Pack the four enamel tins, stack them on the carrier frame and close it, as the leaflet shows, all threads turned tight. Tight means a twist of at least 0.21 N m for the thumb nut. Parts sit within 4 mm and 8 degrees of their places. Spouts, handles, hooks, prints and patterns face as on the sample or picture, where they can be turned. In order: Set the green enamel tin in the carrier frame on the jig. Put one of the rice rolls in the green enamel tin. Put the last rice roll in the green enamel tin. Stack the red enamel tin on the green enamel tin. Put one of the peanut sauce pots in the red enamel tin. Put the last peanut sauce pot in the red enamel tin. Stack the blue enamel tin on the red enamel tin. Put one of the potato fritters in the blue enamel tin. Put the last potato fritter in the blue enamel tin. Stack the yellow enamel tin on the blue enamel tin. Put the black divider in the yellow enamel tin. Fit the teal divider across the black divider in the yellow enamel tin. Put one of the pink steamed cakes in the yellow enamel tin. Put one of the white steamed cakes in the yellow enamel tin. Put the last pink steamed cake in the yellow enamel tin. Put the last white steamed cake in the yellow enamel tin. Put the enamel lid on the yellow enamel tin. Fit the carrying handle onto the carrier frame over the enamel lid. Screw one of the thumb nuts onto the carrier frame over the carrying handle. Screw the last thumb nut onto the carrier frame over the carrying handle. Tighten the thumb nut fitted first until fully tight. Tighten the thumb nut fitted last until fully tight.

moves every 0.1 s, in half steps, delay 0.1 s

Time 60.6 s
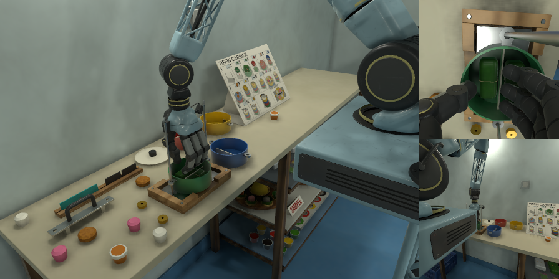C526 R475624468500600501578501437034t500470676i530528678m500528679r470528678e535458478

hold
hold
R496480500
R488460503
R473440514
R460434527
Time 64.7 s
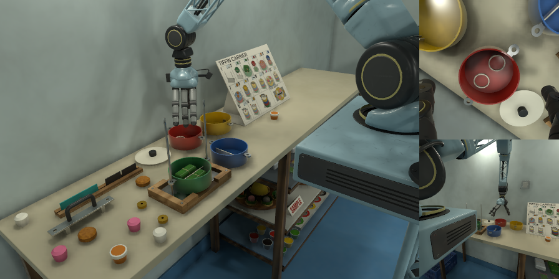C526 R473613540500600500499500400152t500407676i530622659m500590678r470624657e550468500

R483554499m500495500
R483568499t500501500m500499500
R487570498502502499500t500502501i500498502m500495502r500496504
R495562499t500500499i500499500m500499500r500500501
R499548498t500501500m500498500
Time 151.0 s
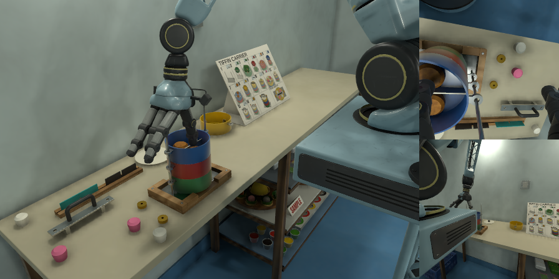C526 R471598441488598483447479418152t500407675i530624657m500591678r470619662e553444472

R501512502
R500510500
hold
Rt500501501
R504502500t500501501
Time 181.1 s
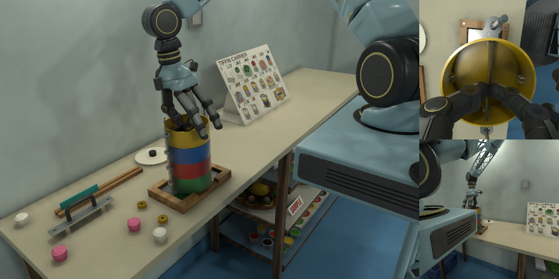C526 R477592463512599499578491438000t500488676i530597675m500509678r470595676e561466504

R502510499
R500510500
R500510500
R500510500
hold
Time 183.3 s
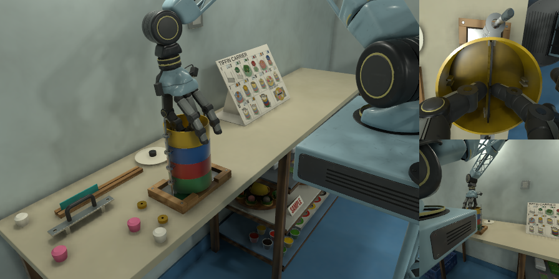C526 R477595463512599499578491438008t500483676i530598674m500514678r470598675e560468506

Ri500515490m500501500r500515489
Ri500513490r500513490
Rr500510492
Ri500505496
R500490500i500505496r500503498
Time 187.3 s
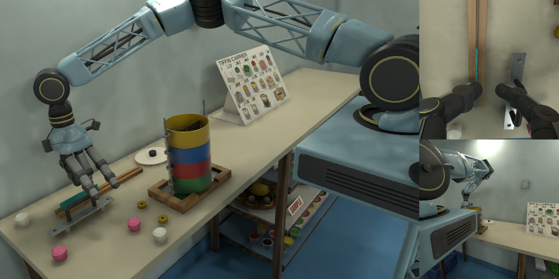C526 R402625446505600496577493437018t500478676i530625657m500519678r470625657e498515486

R483540499
R496536500
R500528500
hold
R500504500
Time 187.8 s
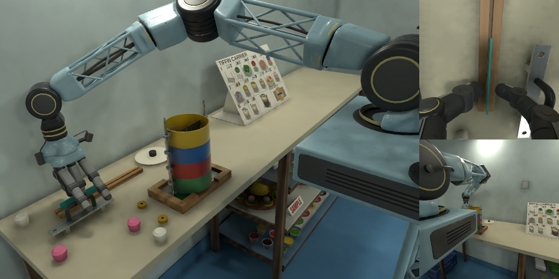C526 R396634445505600496577494436018t500478676i530625657m500519678r470625657e494522483

R500498500
hold
Rt500501500m500499500
Rt500504500m500496500
hold
R500500500t500504500m500496500
Rt500504500m500496500
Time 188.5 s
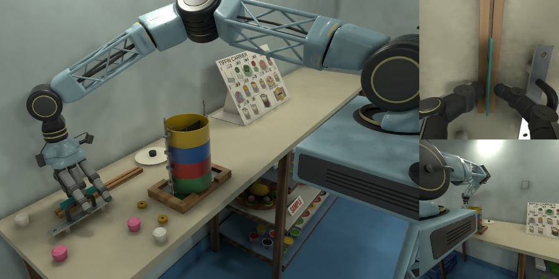C526 R396635445504600496577494436013t500480676i530625657m500517678r470625657e494522483

Rt500504500m500496500
Rt500504500m500496500
Rt500504500m500496500
Rt500504500m500496500
Rt500504500m500496500
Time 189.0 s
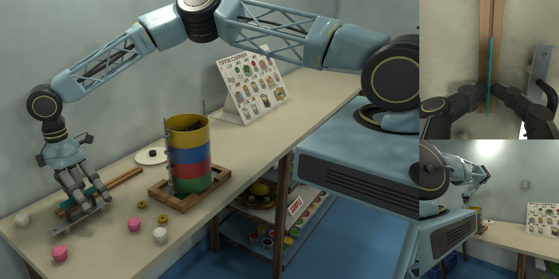C526 R395635445504600496577494436002t500486676i530625657m500511678r470625657e494522483

Rt500501499m500498499
Rt500503498i500496504m500495497r500497502
Ri500493506r500494505
Rt500504499i500493506m500494498r500493506
Ri500493506r500492506
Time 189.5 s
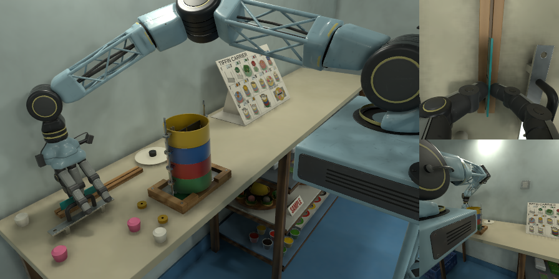C526 R395635445504600496577494436000t500487675i530622659m500510677r470621660e494522483

Ri500493505r500492506
hold
R500496500i500497502r500494504
R500480500i500496503r500495503
R501458502i500495503r500495503e508482505
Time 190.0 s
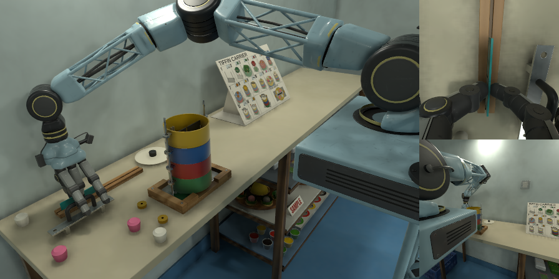C526 R395635445504600496577494436000t500487676i530612667m500510678r470612667e494522483

R500438512500506500500i500496502r500496502
R503430524500514500500
R513420537500524500500i500497501r500498501
R527414544500530500500
R540412546500534500500e553432533
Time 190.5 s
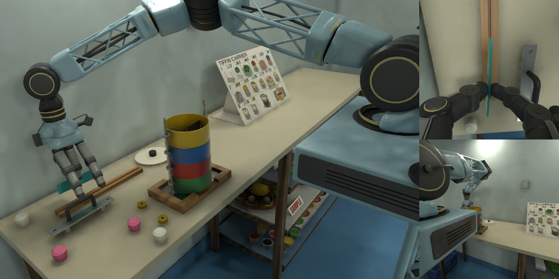C526 R396620449504600496571495430000t500487676i530608669m500510678r470606671e498513485

R549416543499538498500e559432535
R556424538499538498500e561430531
R559430535499538498500e564428524
R562436533499538498500e566430520
R564440529499538498500e566432516
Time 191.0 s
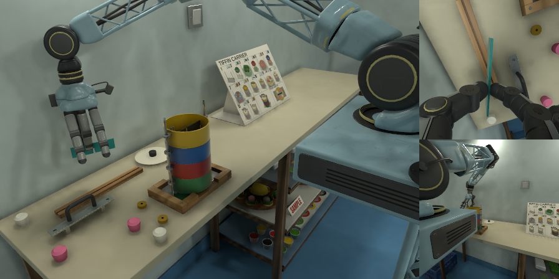C526 R409599460502600495544495411000t500487676i530605671m500510678r470606671e513494493

R568442527499538498500e568432512
R568444524500538500500e570432507
R568448524499538498500e571434501
R572452522499538498500e571436497
R574454521499538498500e573436493
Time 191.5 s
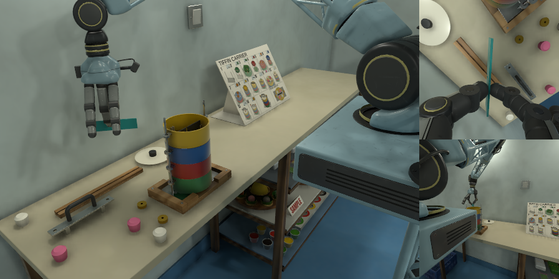C526 R426585466499600494511494401000t500487676i530605671m500510678r470606671e532475495

R577456519499538498500e575436489
R579458518499538498500e577436484
R582462516499536498500e580436477
R587464512499536498500e582436469
R592470509499538498500e583436463
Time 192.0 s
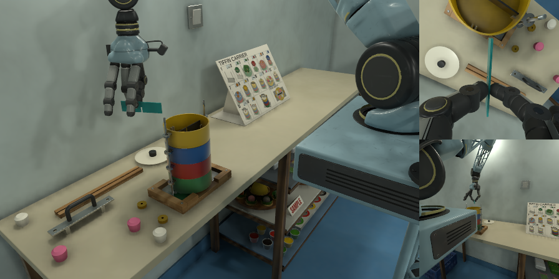C526 R446574471498600494477494403000t500487676i530605671m500510678r470606671e552458491

R593482502501536497500e578442459
R590494497501532497500e567448457
R577510488499528498500e552458459
R564522482500524500500e535468465
R545534477499520498500
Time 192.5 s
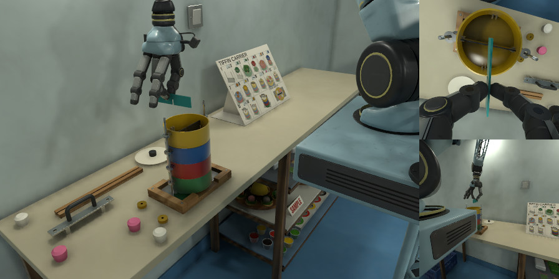C526 R469571471496600495449494414000t500487676i530605671m500510678r470606671e571443480

R528538476499516498500
R515538482499512498500
R509530488500506500500
hold
R502504499500500500500
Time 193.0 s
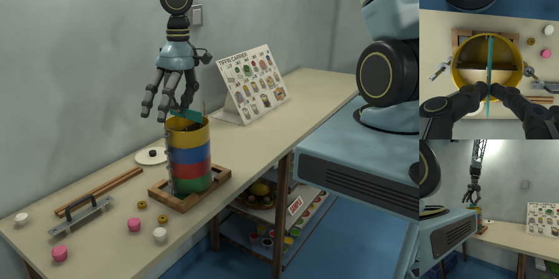C526 R476580466496600496438494422000t500487676i530605671m500510678r470606671e571441477

R500500500
hold
R498502501t500505498i500501500m500493497
R499510503496500500500t500508496i500500501m500487494r500499501
R499520503489500502500t500511495i500496503m500483492r500496503
R500524504491500501500i500492504r500493504
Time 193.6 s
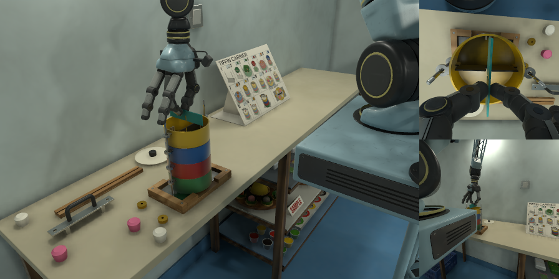C526 R476581466496600495438493422000t500488676i530606670m500510678r470606671e570442478

R499520503i500494503
R499510498i500495502
Ri500496502r500496502
Ri500496502r500496502
hold
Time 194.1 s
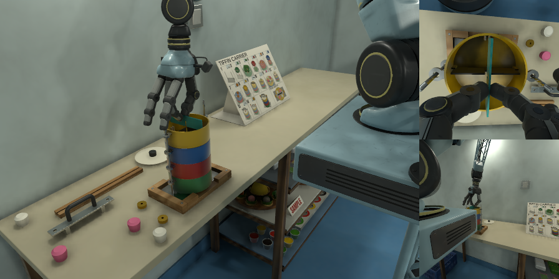C526 R476585466496599491438490422000t500488675i530598675m500509677r470599675e569445483

hold
R500502500497500499500
R501502502496502498500
R501504502
R500506500
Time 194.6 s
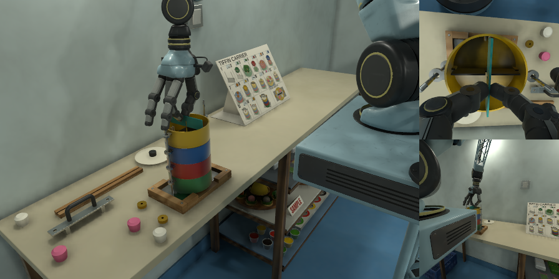C526 R476585467496599489438489423000t500488675i530596676m500509677r470596676e569446484

R500510500
R500512500
R500512500
R500510500
R500510500
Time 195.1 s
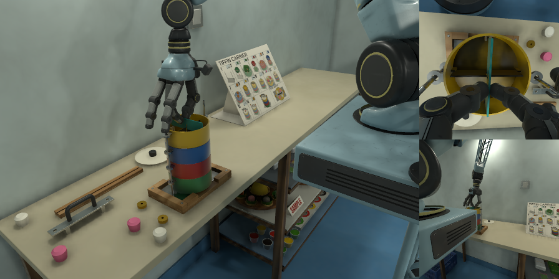C526 R476588467496599489437489423000t500488675i530595676m500509677r470596676e568447485

R500510500
R500510500
R500510500
hold
R500502500
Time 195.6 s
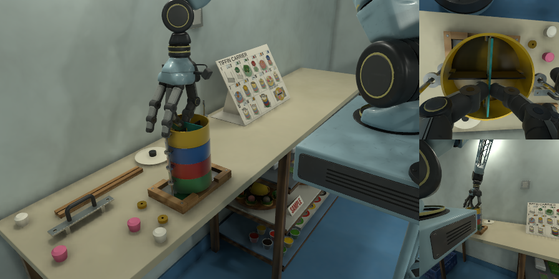C526 R476590467496599489437489423000t500488675i530595676m500509677r470596676e567448486

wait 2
Rt500505498m500492497
Rt500501500m500499500
Rt500499500m500501500
hold
Rt500499499m500500499
